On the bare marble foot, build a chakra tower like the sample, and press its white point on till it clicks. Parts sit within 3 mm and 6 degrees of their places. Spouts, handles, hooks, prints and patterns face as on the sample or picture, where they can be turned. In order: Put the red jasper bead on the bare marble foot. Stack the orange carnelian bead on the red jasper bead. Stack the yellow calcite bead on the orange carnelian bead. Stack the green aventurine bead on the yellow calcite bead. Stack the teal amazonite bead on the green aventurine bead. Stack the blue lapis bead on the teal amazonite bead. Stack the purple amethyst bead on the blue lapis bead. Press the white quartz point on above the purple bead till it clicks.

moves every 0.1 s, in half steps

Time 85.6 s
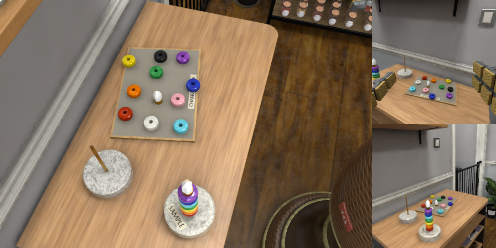C560 R577621404401507487486487598132e638521373

R499498497500500500460
R493500496500500500460
R483504493501500498460
R463512488503500495500
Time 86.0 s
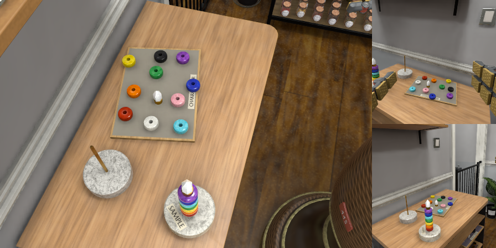C560 R574622404401508487486487598128e637521373

R440520484502502492460
R415530479502502489460
R401536476503502488460
R395538474505502487460
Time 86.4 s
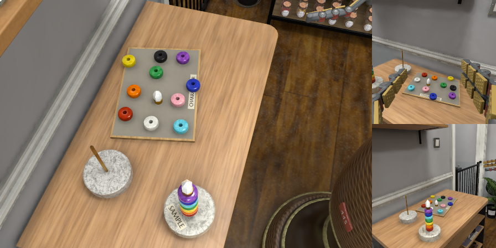C560 R557629400402515488486486598095e627521373

R396538473505502487460
R396538473505502487500
R396538473503502486500
R396540473503502486500
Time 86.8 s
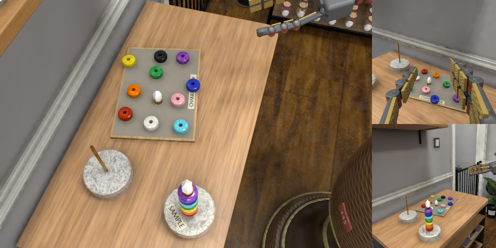C560 R538636395403523489485485598062e612522371

R396538473503502486500
R398538474505502487500
R398538474505504487500
R399538472505504487500
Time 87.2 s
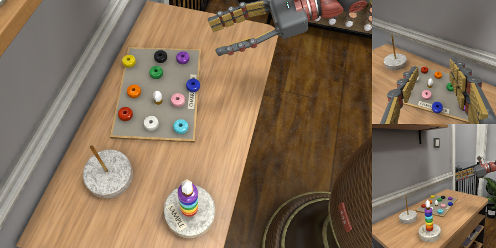C560 R514646389406534491485484597059e596524368

R399538472505502487500
R398540474505502487500
R398544474503502486500
R399544475503502486500
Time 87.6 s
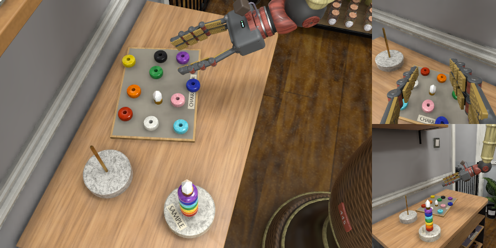C560 R493656383410543492483483597059e580527363

R402548474505502487500
R404550475505504487500
R407556474505504487500
R408558475505502487500
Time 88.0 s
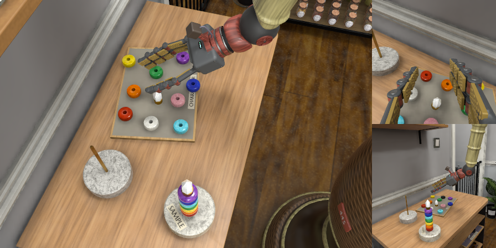C560 R476665379414550495483481597059e565534358

R412562477505502487500
R421558480504502489500
R436552484503502490500
R454540488502502492500
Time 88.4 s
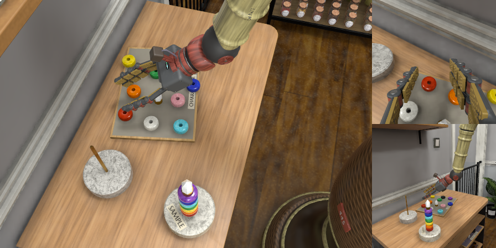C560 R458679375419558497482480596059e552544354

R468528491
R482514495502502497500
R495504497
hold
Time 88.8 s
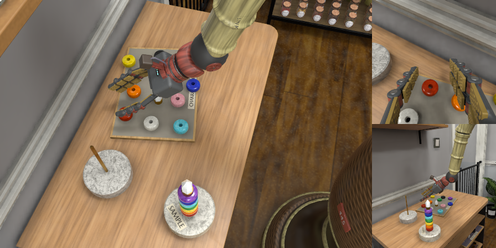C560 R455683374420560498482480596059e549547352

hold
hold
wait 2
R504494498
R504492498
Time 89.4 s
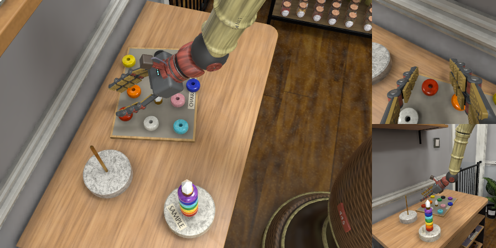C560 R455683374420560498482480596059e549547352

hold
hold
hold
R503512499
R504528500
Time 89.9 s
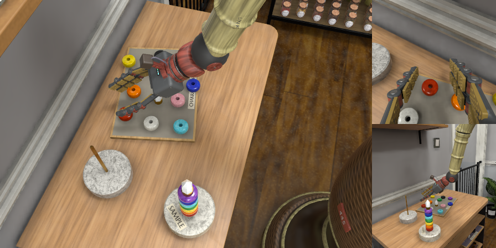C560 R455683374420560498482480596059e549547352

R507544500
R504546500
R504542498
R503536499
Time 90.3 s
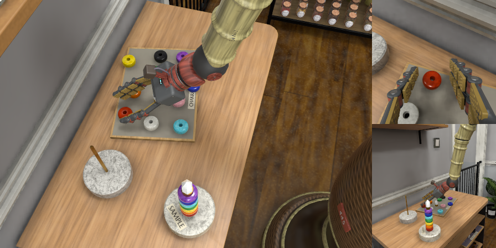C560 R455693374420560498482480596059e546555354

R504526498
R504518498
R501506498
Re489510507
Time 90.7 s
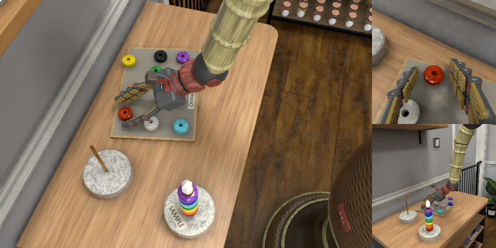C560 R456698374420560498482480596059e544559355

hold
hold
R501494498500500500471
hold
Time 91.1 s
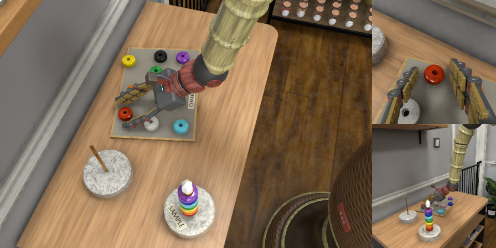C560 R456698374420560498482480596059e544559356

hold
hold
hold
hold
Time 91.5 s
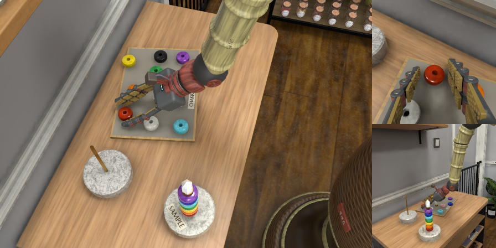C560 R456698374420560498482480596048e544559356

hold
hold
hold
hold
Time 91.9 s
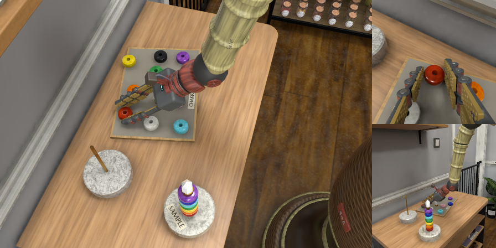C560 R456698374420560498482480596039e544559356

R503492499
R501476498
R501454494499498502500
R498428480500496500500
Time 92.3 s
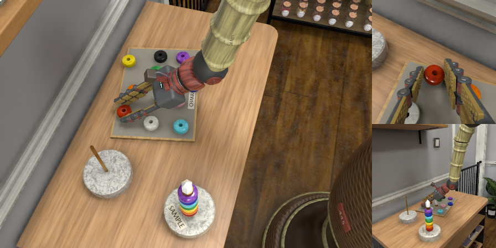C560 R455695374420560498482480596039e545556355

R494414462500494500500
R489406443500490500500
R487408430500488500500
R484410427500488500500
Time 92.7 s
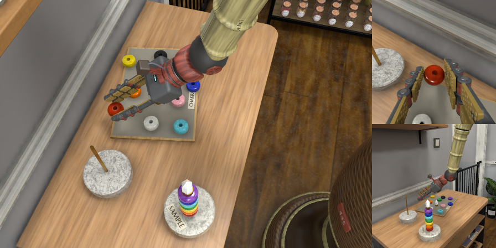C560 R454676364420560493477480595039e549541347

R484410427500488500500
R484410427500488500500
R484410427500488500500
R485414425499488502500
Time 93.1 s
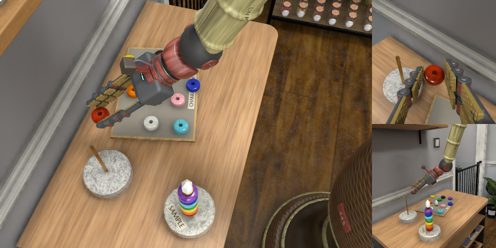C560 R450659349421560487470480593039e555528336

R487420426499488502500
R487436430500488500500
R487452437500490500500
R489474450500492500500
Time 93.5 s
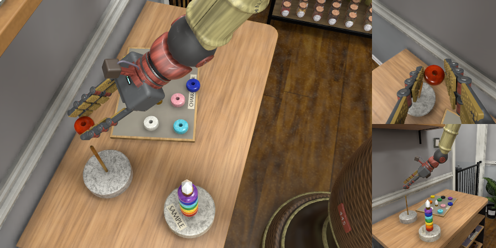C560 R448646335422560482463480591039e559520328

R493486464
R498494480
R501496491499498502500
R503496499
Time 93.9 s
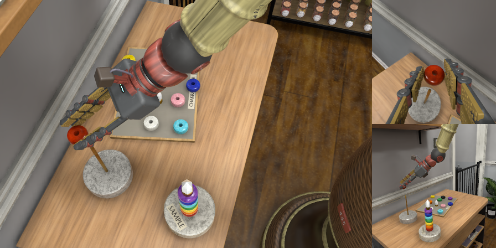C560 R446645330423560480461480590039e559519326

hold
hold
hold
R507512500
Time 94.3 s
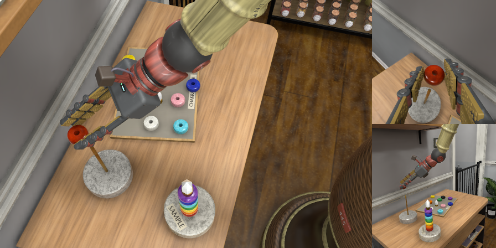C560 R446645330423560479460480590039e559520326

R513528501
R517544503
R512544503
R508538502
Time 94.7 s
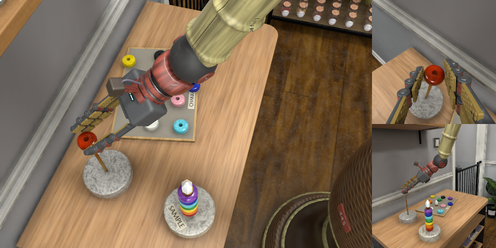C560 R449654331423560479460480590039e556524328

R504528500
R504522498
R504522498
R503538499
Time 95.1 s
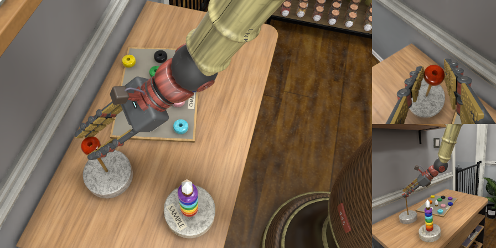C560 R449660331423560479461480590039e553528329

R503558499
R504576498
R503580499
R504582498500502500500
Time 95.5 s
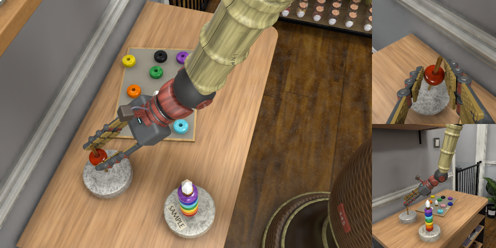C560 R449676331423560479460480590039e546539332

R504576498
R504566498
R504552498
R504536498
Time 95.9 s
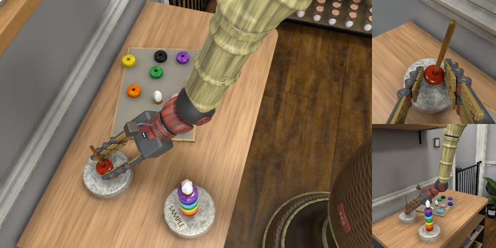C560 R449689331422560480461480590039e540550333

R504522498
R503508499
Re482506508
hold
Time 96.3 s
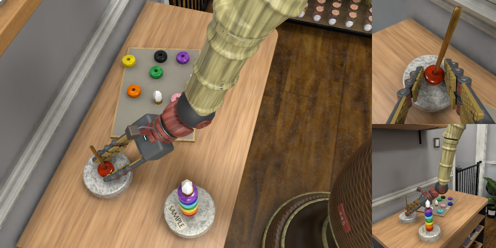C560 R449692331422560480461480590039e538553334

hold
hold
R504498498500500500520
hold
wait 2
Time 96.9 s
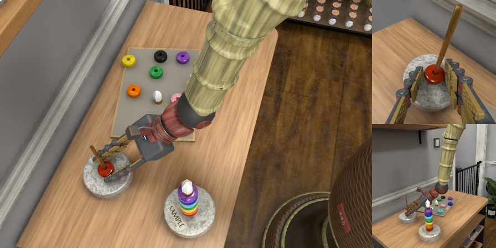C560 R449692331423560480461480590041e538553334

R501496498
hold
hold
hold
R504496500
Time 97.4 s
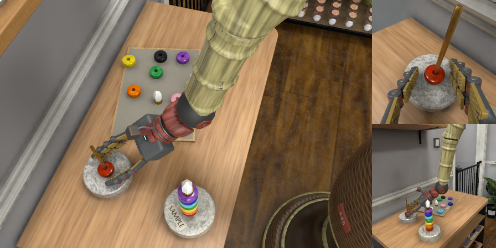C560 R449692331423560480461480590059e538553334

R518494505
R535490515500502500500
R553486533500506500500
R561484551500510500500
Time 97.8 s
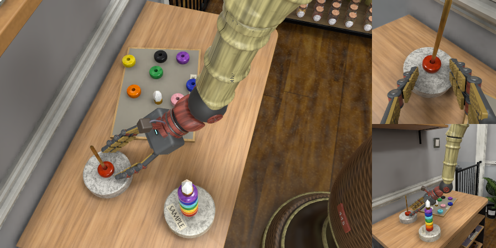C560 R457690336422560482463480591059e541551337

R548482574500518500500
R527480594500524500500
R511480605500528500500
R505478609500528500500
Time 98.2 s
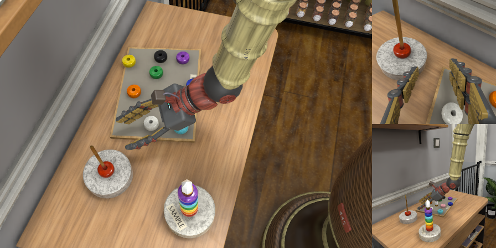C560 R461687355420560494479481596059e546547344

R501478607502530501500
R501480607502530501500
R502492605500530500500
R501500602500530500500
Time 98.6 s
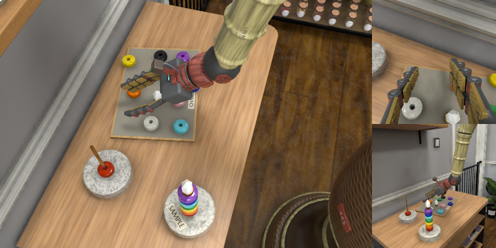C560 R461685377420560510499481598059e550547350

R503514587501528498500
R501518570503522499500
R501518547502516501500
R502514529502512501500
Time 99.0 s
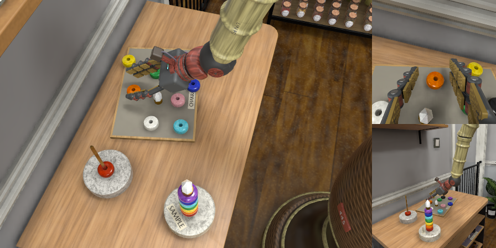C560 R461689391423560521512481597059e549551354

R502506513
hold
hold
hold
R498508499
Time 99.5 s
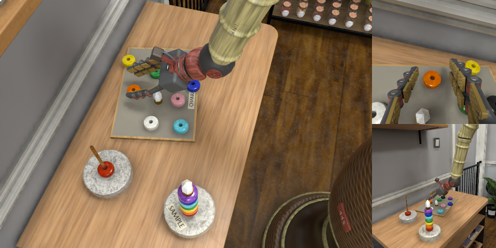C560 R461690392423560523514480597059e549553354

R495522501
R496530500
R498526499
R501520498
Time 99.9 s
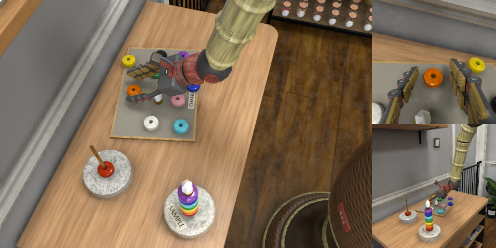C560 R460695392423560523514480597059e547558355

R503514499
R503504499
hold
hold
R502496497500500500472
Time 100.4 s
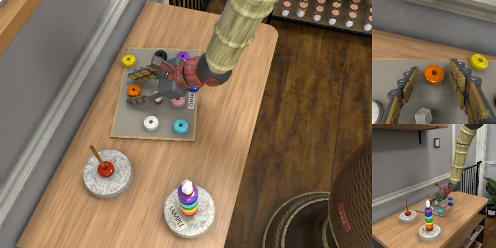C560 R460698392423560523514480597059e546560356

hold
hold
hold
hold
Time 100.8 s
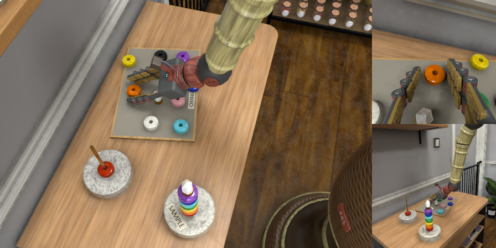C560 R460698392423560523514480597051e546560356

hold
hold
hold
hold
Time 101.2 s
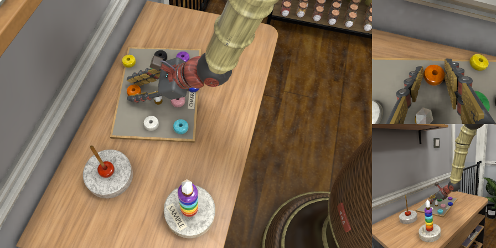C560 R460698392423560523514480597040e546560356

hold
R503492499
R501478498
R500456493500498500500
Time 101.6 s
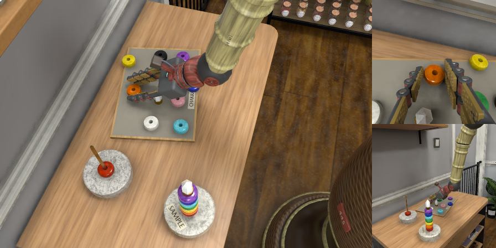C560 R460697392423560523514480597040e546559355

R496432475500492500500
R494420455500486500500
R488420433500482500500
R485426418500478500500
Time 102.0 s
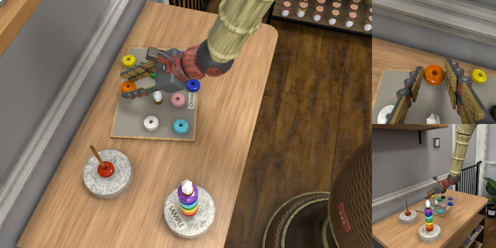C560 R459683384422560517506480598040e550547350

R482428411500476500500
R483428409500474500500
R485428410499476502500
R485430410499476502500
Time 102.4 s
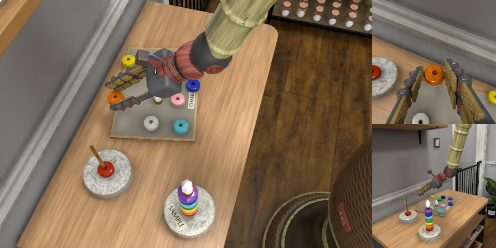C560 R455669366420560505490480597040e554535341

R485428410500476500500
R483428409500474500500
R484438408500474500500
R484450408497476501500
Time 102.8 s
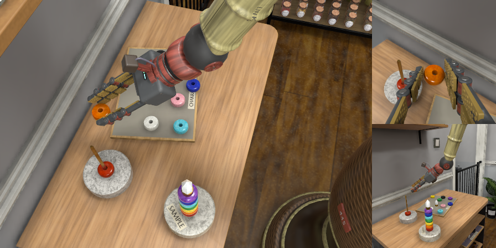C560 R452656348420560491474479594040e558526333

R486468416497478501500
R487482426500482500500
R492498445500486500500
R494502462500490500500
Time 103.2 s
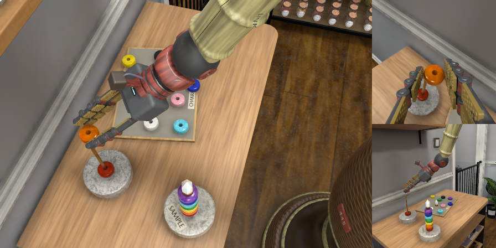C560 R449652335422560482464480591040e557524328

R499502481
Re481502505
R504496498499500502500
R503496499
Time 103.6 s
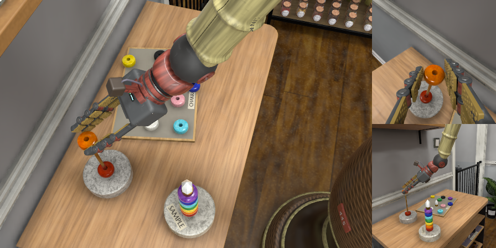C560 R449653331423560480461480590040e556524328

hold
R501498498
R501508498
R501518498
